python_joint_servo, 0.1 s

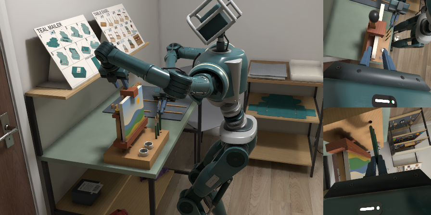R joints 90 22 -104 126 -125 27 -148, 291 131 159, 0 82 -57, -100 0 0, 8. L joints -16 108 34 91 -37 96 109, 381 358 366, 1 -58 -82, -100 0 -1, 32. Torso joints 371. Base. Camera -198 1585 835, 29 -87 -39, -95 -30 -3
right.servo_j([1.577, 0.387, -1.824, 2.194, -2.181, 0.464, -2.578])
right.gripper.move(0.008)
left.servo_j([-0.277, 1.890, 0.599, 1.595, -0.639, 1.679, 1.896])
left.gripper.move(0.032)
torso.move(0.371)
base.move(0.000, 0.000, 0.000)

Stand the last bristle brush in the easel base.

right.servo_j([1.573, 0.387, -1.824, 2.193, -2.185, 0.466, -2.577])
right.gripper.move(0.000)
